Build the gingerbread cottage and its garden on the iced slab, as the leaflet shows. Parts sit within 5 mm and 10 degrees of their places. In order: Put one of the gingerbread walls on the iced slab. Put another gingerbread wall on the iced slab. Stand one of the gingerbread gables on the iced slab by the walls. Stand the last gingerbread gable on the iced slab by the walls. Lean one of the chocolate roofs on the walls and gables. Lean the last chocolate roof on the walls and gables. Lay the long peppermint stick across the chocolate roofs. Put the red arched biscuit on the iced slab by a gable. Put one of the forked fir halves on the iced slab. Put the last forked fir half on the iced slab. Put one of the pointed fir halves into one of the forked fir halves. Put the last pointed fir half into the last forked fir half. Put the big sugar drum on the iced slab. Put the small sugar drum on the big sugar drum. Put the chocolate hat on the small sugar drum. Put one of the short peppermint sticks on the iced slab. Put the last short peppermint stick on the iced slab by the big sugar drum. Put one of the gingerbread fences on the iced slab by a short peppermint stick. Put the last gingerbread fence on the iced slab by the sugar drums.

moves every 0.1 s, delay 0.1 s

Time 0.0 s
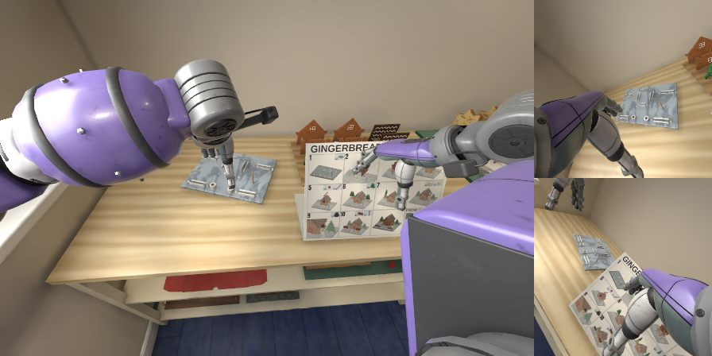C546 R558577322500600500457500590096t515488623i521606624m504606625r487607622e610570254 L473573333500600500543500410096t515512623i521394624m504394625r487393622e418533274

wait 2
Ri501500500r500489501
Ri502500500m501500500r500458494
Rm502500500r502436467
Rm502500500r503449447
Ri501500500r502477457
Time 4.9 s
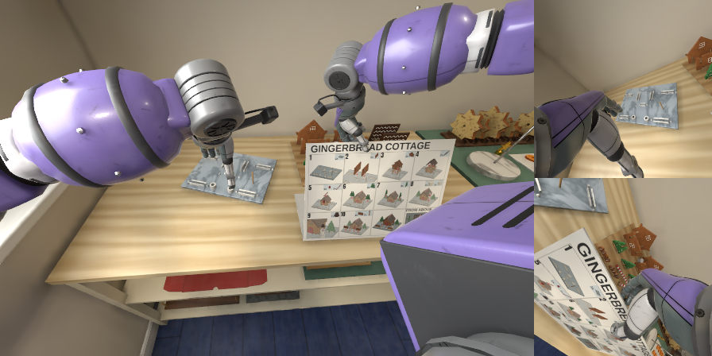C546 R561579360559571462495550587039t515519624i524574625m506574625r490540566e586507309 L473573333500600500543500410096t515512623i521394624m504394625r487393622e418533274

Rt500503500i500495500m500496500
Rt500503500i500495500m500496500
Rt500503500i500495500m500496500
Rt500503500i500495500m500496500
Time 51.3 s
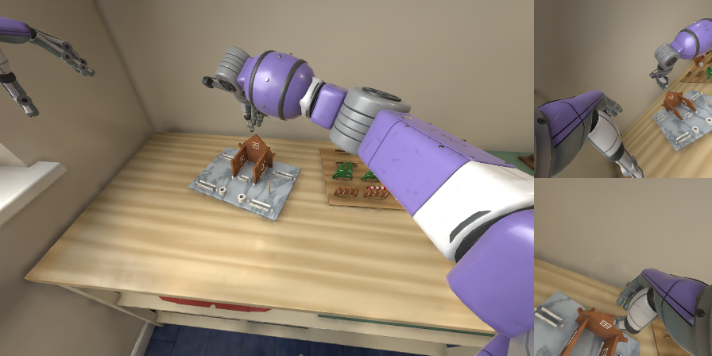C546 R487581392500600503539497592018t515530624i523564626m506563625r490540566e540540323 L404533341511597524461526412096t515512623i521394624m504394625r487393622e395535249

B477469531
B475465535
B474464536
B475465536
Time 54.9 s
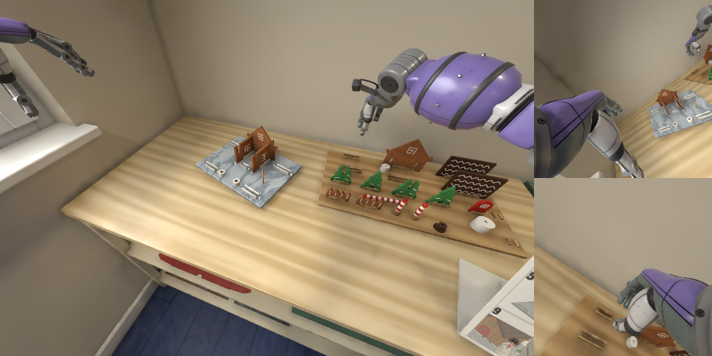C546 R575582390500600501534499594026t515526624i523568626m506567625r490540566e603535298 L404533341511597524461526412096t515512623i521394624m504394625r487393622e394535249

R555500497
R556500498500499500500
R556501498
R554501498
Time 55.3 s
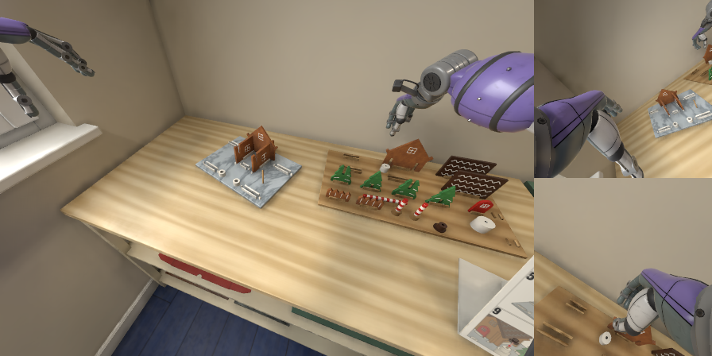C546 R601582389500600501533500594026t515526624i523568626m506567625r490540566e608532291 L404533341511597524461526412096t515512623i521394624m504394625r487393622e394535249

R549501498499500499500
R536504499
R524506499500499500500
R512505499
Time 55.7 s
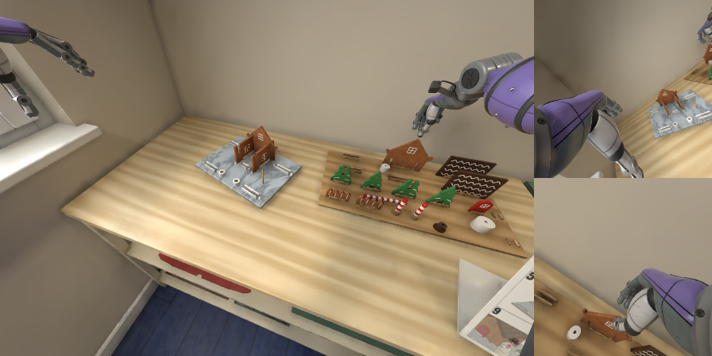C546 R621583388500600500532500595026t515526624i523568626m506567625r490540566e609532290 L404533341511597524461526412096t515512623i521394624m504394625r487393622e394535249

hold
hold
hold
hold
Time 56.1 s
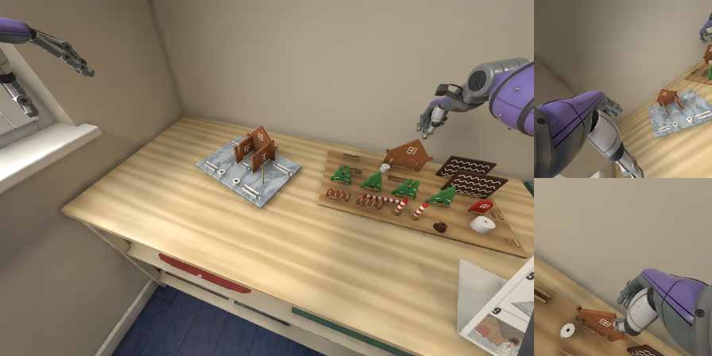C546 R624584388500600500531500595026t515526624i523568626m506567625r490540566e609532290 L404533341511597524461526412096t515512623i521394624m504394625r487393622e394535249

R500510501
R499519501
R499526501500500499500
R500528501t500504500i500497500m500497500
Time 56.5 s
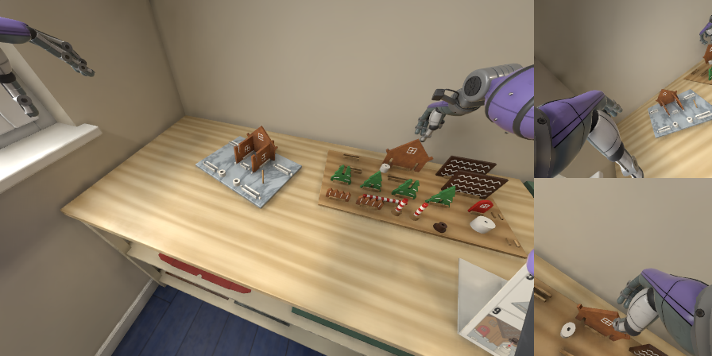C546 R624588388500600500531500595026t515526624i523568626m506567625r490540566e608533291 L404533341511597524461526412096t515512623i521394624m504394625r487393622e394535249

R500525500i500498499m500498499
R500518500t501509498i500496499m500496499r500500498
R500508500t500501500i500499500m500499500r499500500
Rt501505499i500497500m500497500r500500499
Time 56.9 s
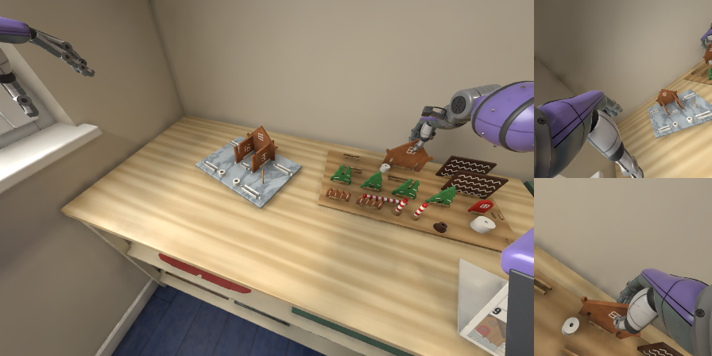C546 R624598388501600500531500595019t515531624i523565625m506565625r490540566e607536292 L404533341511597524461526412096t515512623i521394624m504394625r487393622e394535249

Rt500497501i500500501m500499501r500500501
Rt500501500i500499500m500499500
Rt500505499i500497499m500497499r500500499
Rt500503500i500495500m500495500r500500501
Rt500502500
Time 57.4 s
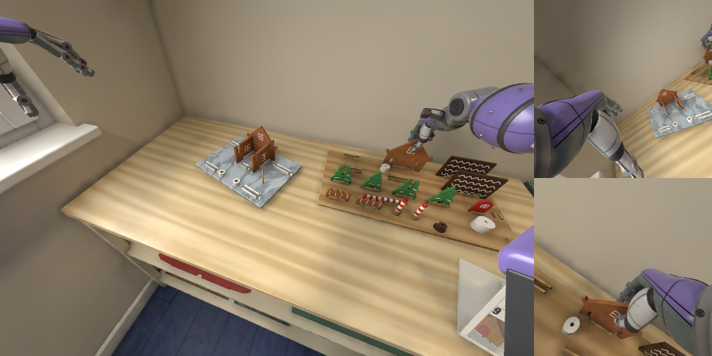C546 R624599388501600500531500595014t515533624i523563625m506562625r490540566e607536292 L404533341511597524461526412096t515512623i521394624m504394625r487393622e394535249

Rt500501501i500497501m500496501r500500501
Rt500502501i500495500m500495500
Rt500503501i500494500m500495500
Rt500499500i500494500m500500499
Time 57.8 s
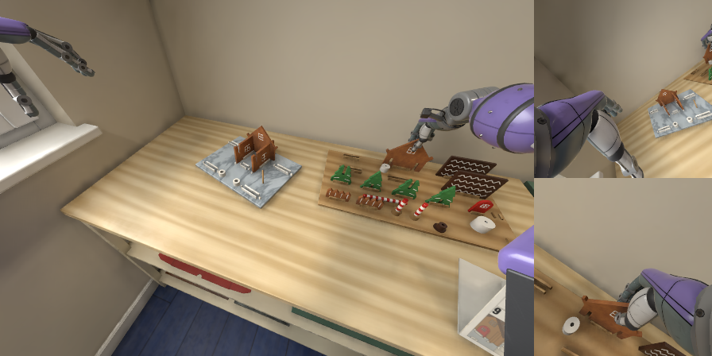C546 R624599388501600500531500595007t515536624i523558626m506558626r490540566e607536292 L404533341511597524461526412096t515512623i521394624m504394625r487393622e394535249

R500501500t500504499i500498499m500498499
Rt501511496i499497498m500496498r500500498
Rt501517494i499495497m500493497r500500497
Rt501516494i498493497r500500497
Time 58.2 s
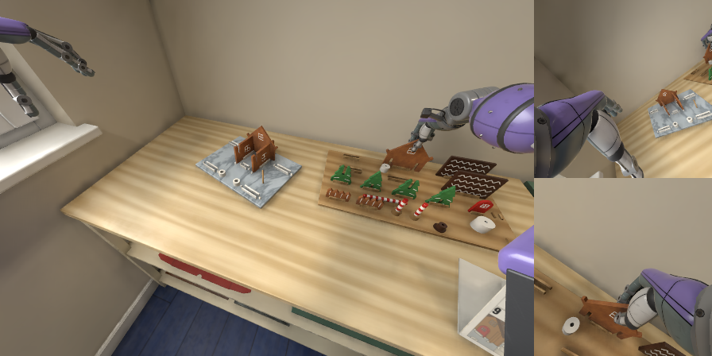C546 R624599388501600500531500595004t515536625i524555626m506555625r490540566e607536292 L404533341511597524461526412096t515512623i521394624m504394625r487393622e394535249

R500499500m499493496r500500497
R499490500t501514495r500500497
R496479500r500500497
R483472500500502500500r500500497
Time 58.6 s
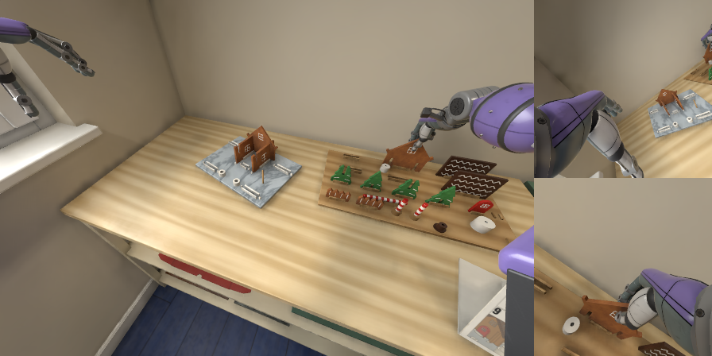C546 R624597388501600500531500595003t515537624i523555625m506555625r490540562e607536292 L404533341511597524461526412096t515512623i521394624m504394625r487393622e394535249

R468471500500503500500
R455476501500503500500m500493497r500501497
R449482502500503500500
R446487502500504501500
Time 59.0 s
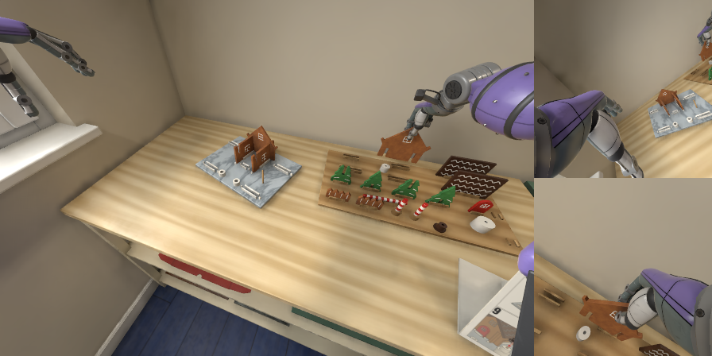C546 R615587388501600500534499594003t515537624i523555625m506555625r490541559e609533290 L404533341511597524461526412096t515512623i521394624m504394625r487393622e394535249

R445489502500504501500r500501498e492501511
R446492501499503500500e488501516
R445491501500503500500
R446493501500504500500
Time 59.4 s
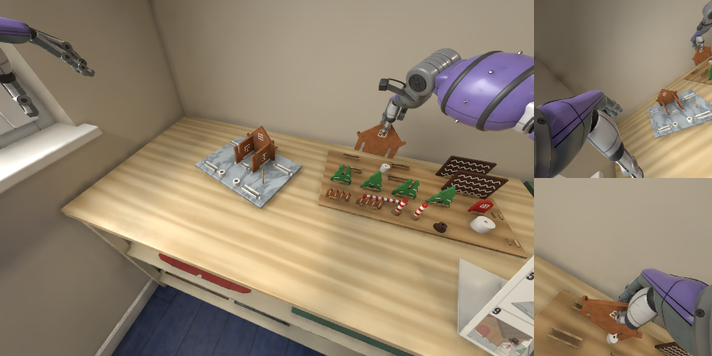C546 R589581389500600500540499592003t515537624i523555625m507555625r490542556e605533295 L404533341511597524461526412096t515512623i521394624m504394625r487393622e394535249

R446493501500504500500
R446492501499503500500
R446492501499503500500
R446493502500504500500
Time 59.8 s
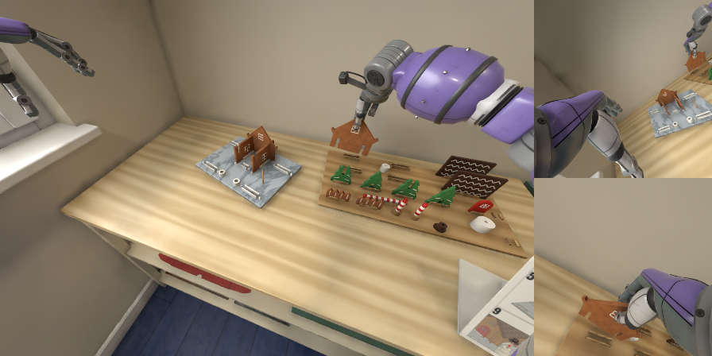C546 R569579389501600501544499590003t515537624i523555625m507555625r490542556e597536303 L404533341511597524461526412096t515512623i521394624m504394625r487393622e394535249

R446492502500504500500
R447492501500504500500e464501523
R446492501500503500500e463497521
R445492501500503500500
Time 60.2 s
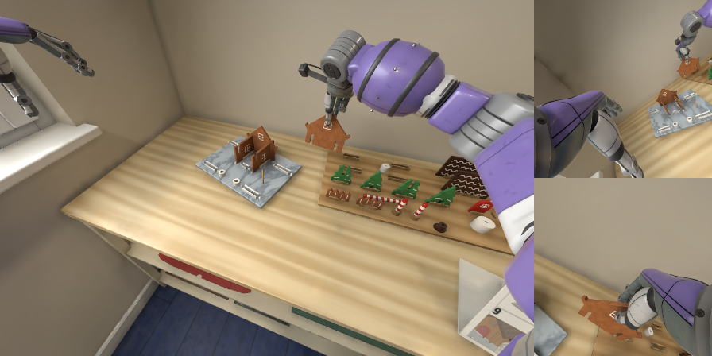C546 R544575389501600500550499587003t515537624i523555625m507555625r490542556e583538313 L404533341511597524461526412096t515512623i521394624m504394625r487393622e394535249

R446493501500504500500
R445493501500504500500
R445492501500503500500
R446492501500503500500
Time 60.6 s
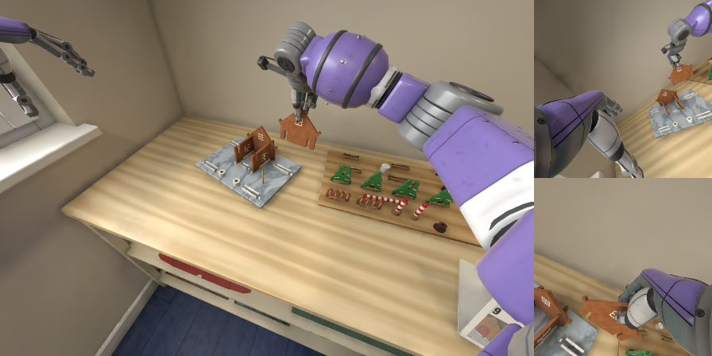C546 R520572390500600500554500584003t515537624i523555625m507555625r490542556e564537321 L404533341511597524461526412096t515512623i521394624m504394625r487393622e394535249

R445494501500504500500
R447496501500504500500e445490502
R447499501500503500500e443489498
R449504501501503500500e443492493
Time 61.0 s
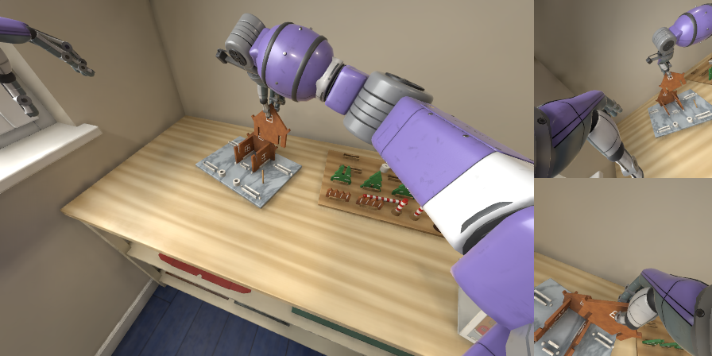C546 R498569390501600499559500581003t515537624i523555625m507555625r490542556e541534324 L404533341511597524461526412096t515512623i521394624m504394625r487393622e394535249

R456512501501503500500
R474517501
R490519500
R500513500
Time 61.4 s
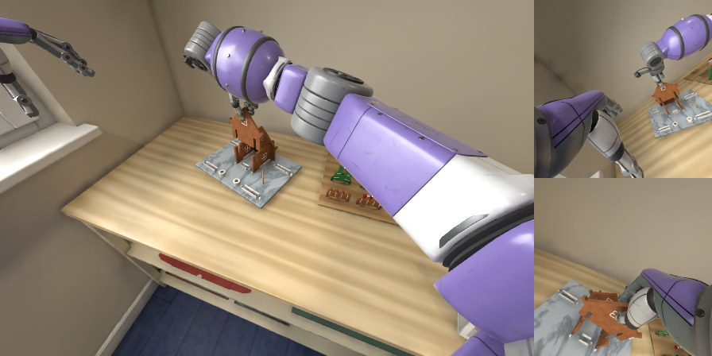C546 R480573390501600500562500579003t515537624i523555625m507555625r490542556e521533320 L404533341511597524461526412096t515512623i521394624m504394625r487393622e394535249

hold
hold
R499500500m499492496r500501500
hold
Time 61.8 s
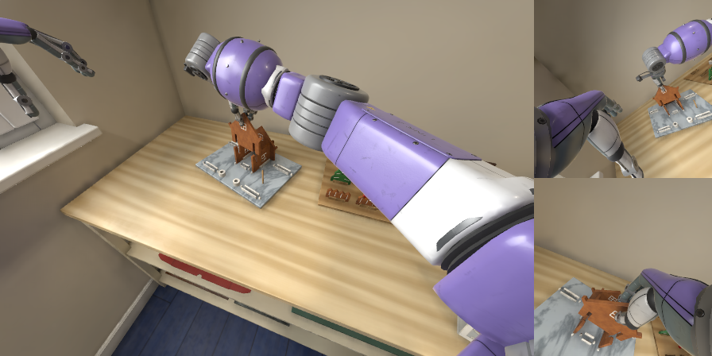C546 R480577390500600500562500579003t515537624i523555625m507555625r490542556e520535320 L404533341511597524461526412096t515512623i521394624m504394625r487393622e394535249

hold
hold
R500501500501499499500
R500503500501498499500
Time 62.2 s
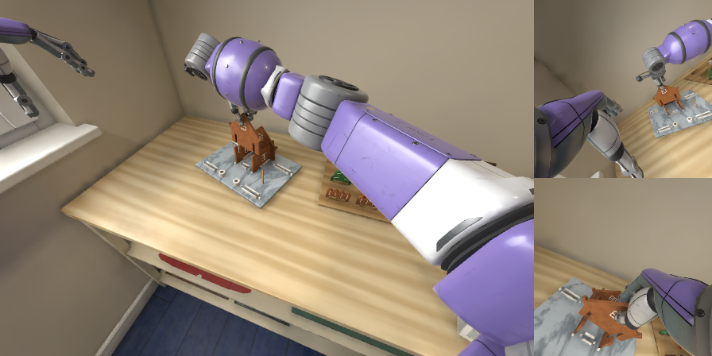C546 R480577390500600500562500579003t515537624i523555625m507555625r490543556e520535320 L404533341511597524461526412096t515512623i521394624m504394625r487393622e394535249

R500510500
R501516500
R500518500
R500517500
